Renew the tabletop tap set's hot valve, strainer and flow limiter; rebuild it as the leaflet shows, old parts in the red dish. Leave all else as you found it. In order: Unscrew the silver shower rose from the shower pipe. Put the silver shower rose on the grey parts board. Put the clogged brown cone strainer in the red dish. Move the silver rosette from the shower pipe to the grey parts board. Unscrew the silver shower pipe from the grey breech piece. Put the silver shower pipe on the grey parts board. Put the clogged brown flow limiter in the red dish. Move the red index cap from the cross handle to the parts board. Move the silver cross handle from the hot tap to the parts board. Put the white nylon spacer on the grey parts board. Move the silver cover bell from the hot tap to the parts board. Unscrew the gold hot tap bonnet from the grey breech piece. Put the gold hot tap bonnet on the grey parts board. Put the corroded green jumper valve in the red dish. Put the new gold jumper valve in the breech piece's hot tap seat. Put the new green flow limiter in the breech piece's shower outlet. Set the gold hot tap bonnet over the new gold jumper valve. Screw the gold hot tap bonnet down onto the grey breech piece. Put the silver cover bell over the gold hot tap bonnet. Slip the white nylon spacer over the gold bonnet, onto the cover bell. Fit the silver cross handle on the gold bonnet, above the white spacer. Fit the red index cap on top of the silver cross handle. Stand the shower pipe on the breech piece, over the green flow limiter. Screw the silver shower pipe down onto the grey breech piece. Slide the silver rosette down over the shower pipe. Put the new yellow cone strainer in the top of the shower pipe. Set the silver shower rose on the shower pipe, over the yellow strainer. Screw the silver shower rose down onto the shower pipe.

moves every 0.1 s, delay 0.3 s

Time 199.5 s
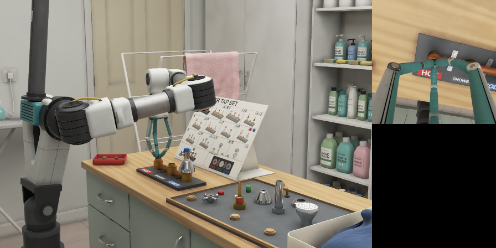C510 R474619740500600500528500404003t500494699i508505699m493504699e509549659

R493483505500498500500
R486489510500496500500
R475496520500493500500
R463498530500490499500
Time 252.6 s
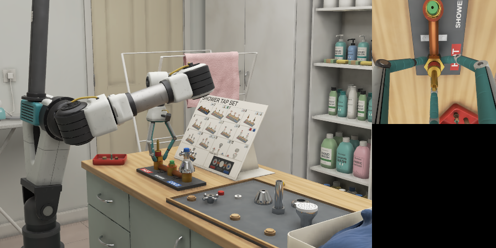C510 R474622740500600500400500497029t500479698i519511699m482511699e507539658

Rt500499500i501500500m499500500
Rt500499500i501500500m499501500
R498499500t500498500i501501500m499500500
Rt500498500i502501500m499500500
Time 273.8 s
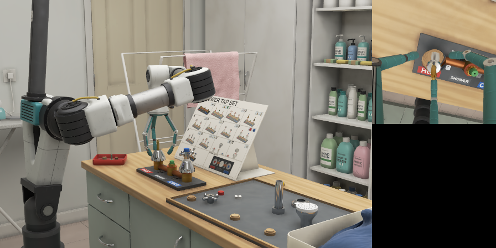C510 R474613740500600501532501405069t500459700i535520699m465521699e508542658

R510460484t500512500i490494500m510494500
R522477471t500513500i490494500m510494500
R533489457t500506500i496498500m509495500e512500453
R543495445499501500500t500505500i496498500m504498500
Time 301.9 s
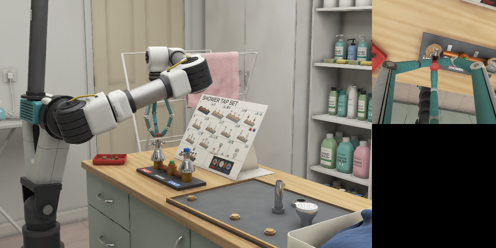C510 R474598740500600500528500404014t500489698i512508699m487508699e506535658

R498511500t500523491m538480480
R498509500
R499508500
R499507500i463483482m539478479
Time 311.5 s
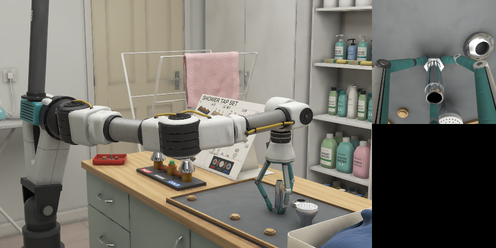C510 R568630620500600500595500470029t500479698i518511699m482511699e495563568

R479465523499493500500
R470464535499490500500
R459464547499486500500
R453464555500483500500
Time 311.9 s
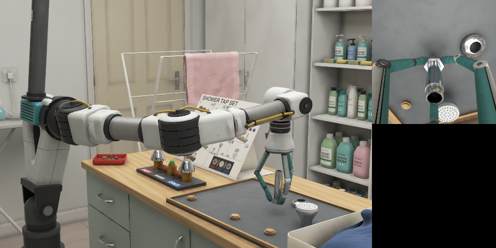C510 R568622621500600500596500472029t500479698i518511699m482511699e496561569

R448464560500481500500e511488516
R447465562500481500500i471484488m529484488e512487519
R445464563500480501500e514484525
R446465563500480501500e516484530
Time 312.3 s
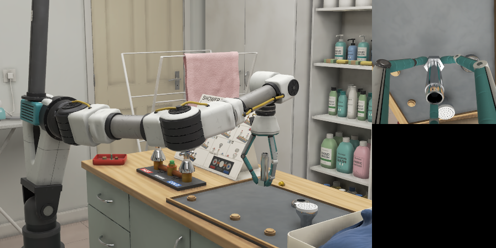C510 R557612634500600500599500484029t500479698i518511699m482511699e497559571

R446468562500480501500e516482534
R446472562500481501500
R445480562500481501500
R445489562500481501500
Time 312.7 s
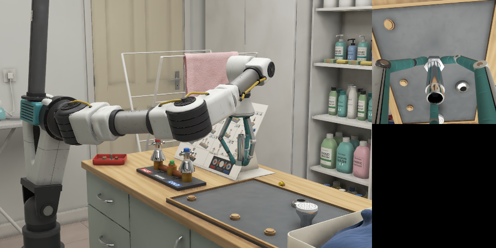C510 R541601654501600500600499506029t500480698i518511699m482511699e502554578

R446495563500480500500
R446498563501480500500e513488548
R446498563501480500500
R445499562501480501500
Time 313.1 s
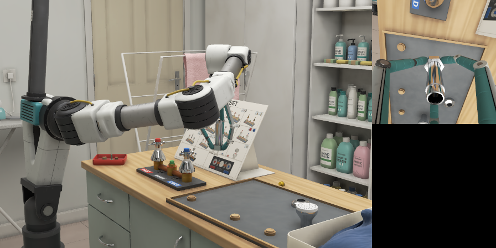C510 R525595673500600499597500526029t500480698i518511699m482511699e507548591

R446503562500481501500
R447510562500481501500
R450520558500482500500e504500558
R454529551501484500500
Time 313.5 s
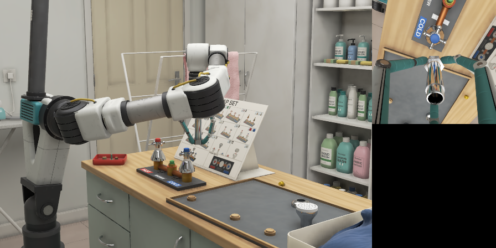C510 R509594693501600500589500546029t500480698i518511699m482511699e512544608

R464535539501487500500
R474538527501491501500
R486532516
R492524507
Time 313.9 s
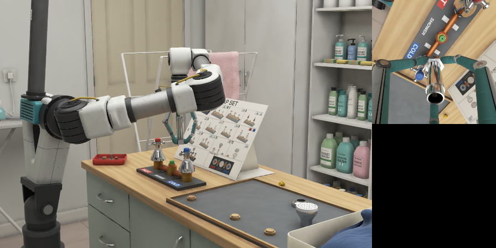C510 R494600712500600499578500563029t500480698i518511699m482511699e513543628

R496514502t500521493i470484487m529484487
hold
hold
hold
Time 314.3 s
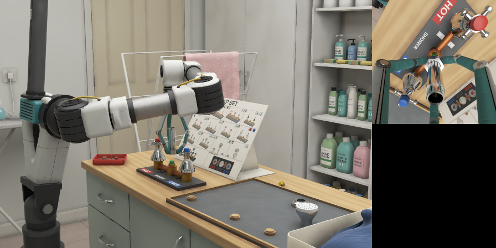C510 R488611719500600499573501569029t500480698i518511699m482511699e514548635

hold
hold
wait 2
R499499500
hold
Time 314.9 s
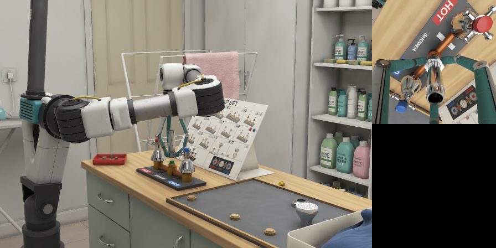C510 R488613719499600500573500569029t500480698i518511699m482511699e514549635

hold
R498503501e502507499
R498507501500500499500
R498511501
R499511501
R498511500
R498512500
R498510500
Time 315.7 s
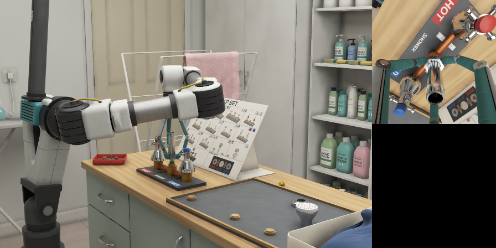C510 R488615719500600500573500569029t500480698i518511699m482511699e515551635

R498508500t500520494m530485487
hold
hold
hold
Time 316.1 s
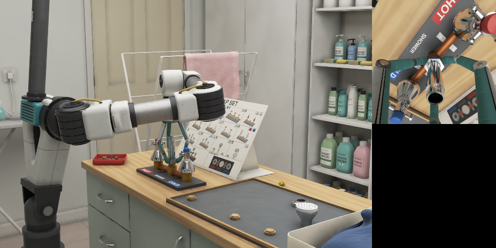C510 R488619719500600500573500569029t500480698i518511699m482511699e515553635

hold
R499499501500515500500
R499499501500531500500
R499499501500551500500
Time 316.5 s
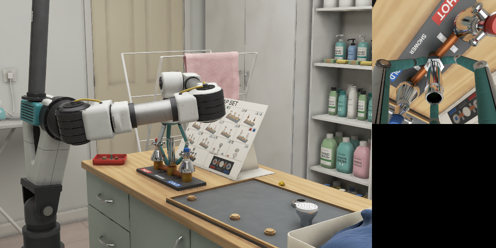C510 R488620719500600500573500569029t500479698i518511699m482511699e515554635

R499499501500565500500e500496496
R499499501500574500500
R499499500500578500500
R499499500500580500500e499493497
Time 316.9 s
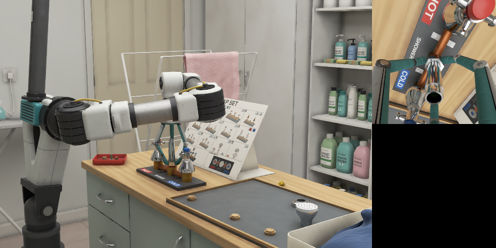C510 R488620719500600500591500541029t500479698i518511699m482511699e515553635

R499499500500581500500i469486487
R499499500500581500500
R499499500500580500500e499493497
R499499500500580500500
